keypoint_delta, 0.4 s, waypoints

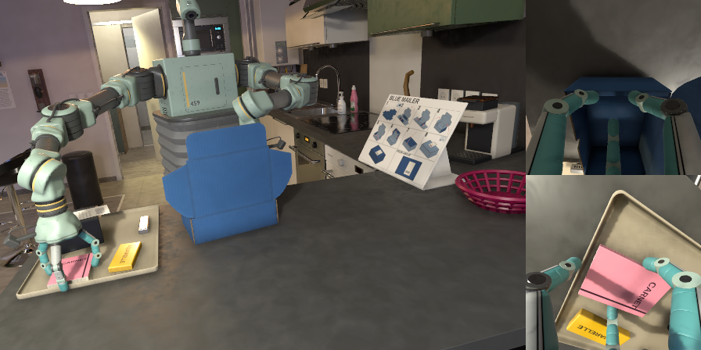R -487 432 753, 1 100 0, -25 0 97, 97, tips 0 -59 147, 49 27 147, -48 25 147. L -48 361 1034, 0 100 0, 80 0 -60, 49, tips 0 33 146, 28 -16 146, -27 -16 146. Base. Camera 451, -3 30 95, 100 9 0

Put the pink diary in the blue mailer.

R501500500494500520503499482t500513500i480493499m520495498 L501510501505500497494499505t500504501i505495502m500500500 B500500500
